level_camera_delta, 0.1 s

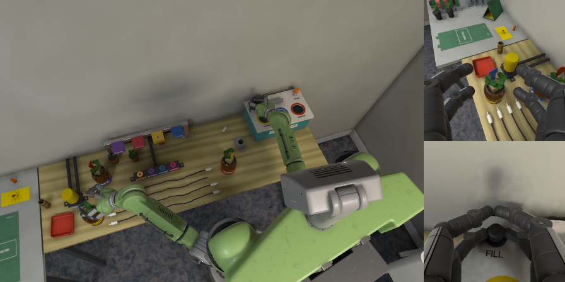R 245 1290 923, -33 51 79, 92 -1 39, 0, tips 19 -9 143, 18 7 144, -18 20 146, -18 -17 146. L -452 1164 344, -81 57 10, 11 -1 99, 57, tips 18 37 147, 18 -37 147, -18 -37 147, -18 37 147. Base. Camera 1446, 2 88 47, 100 -2 0

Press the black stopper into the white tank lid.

R501527497496500499500t500524486i500468478m500460478r500539477 L500500503499500500499t500500500i500500500m500501500r500499500 B500500500
